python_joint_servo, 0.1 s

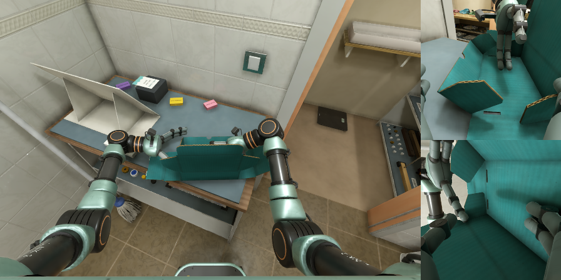R joints 20 -6 82 53 -100 97, 500 0 71, -8 84 -53, 5 -53 -85, 90, tips 0 -54 145, 12 53 147, -12 53 147. L joints 25 10 59 89 -93 -5, 540 100 76, 2 -99 -17, -100 -2 2, 126, tips 0 89 137, 12 -87 139, -12 -87 139. Torso joints 742. Base. Head 0 52. Camera 122 1 657, 62 0 -79, 0 -100 0
right.servo_j([0.341, -0.102, 1.431, 0.929, -1.743, 1.699])
right.gripper.move(0.090)
right.move_thumb(0.000, -0.054, 0.145)
right.move_index(0.012, 0.053, 0.147)
right.move_middle(-0.012, 0.053, 0.147)
left.servo_j([0.431, 0.182, 1.023, 1.560, -1.627, -0.095])
left.gripper.move(0.126)
left.move_thumb(0.000, 0.089, 0.137)
left.move_index(0.012, -0.087, 0.139)
left.move_middle(-0.012, -0.087, 0.139)
torso.move(0.742)
base.move(0.000, 0.000, 0.000)
head.move(-0.002, 0.908)

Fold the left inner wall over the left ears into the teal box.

right.servo_j([0.343, -0.093, 1.387, 0.936, -1.721, 1.669])
right.gripper.move(0.116)
right.move_index(0.012, 0.079, 0.140)
right.move_middle(-0.012, 0.080, 0.140)
left.servo_j([0.482, 0.170, 0.890, 1.530, -1.639, -0.096])
left.move_thumb(0.000, 0.086, 0.138)
torso.move(0.741)
